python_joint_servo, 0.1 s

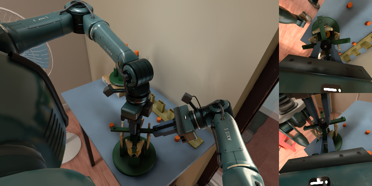R joints 61 23 -72 66 -57 95 -99, 412 -38 962, -66 57 -50, 65 76 0, 13. L joints 93 18 -102 110 -91 79 -152, 358 9 981, 0 0 -100, 90 44 0, 32. Torso joints 460. Base. Camera 120 -270 1430, 51 58 -64, 77 -63 4
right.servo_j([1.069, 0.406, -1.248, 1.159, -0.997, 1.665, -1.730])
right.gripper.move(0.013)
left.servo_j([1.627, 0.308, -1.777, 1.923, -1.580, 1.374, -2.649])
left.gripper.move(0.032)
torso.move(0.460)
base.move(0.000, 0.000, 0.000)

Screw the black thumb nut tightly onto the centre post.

right.servo_j([1.068, 0.406, -1.249, 1.157, -0.998, 1.664, -1.731])
right.gripper.move(0.008)
left.servo_j([1.627, 0.308, -1.777, 1.921, -1.582, 1.375, -2.650])
left.gripper.move(0.022)
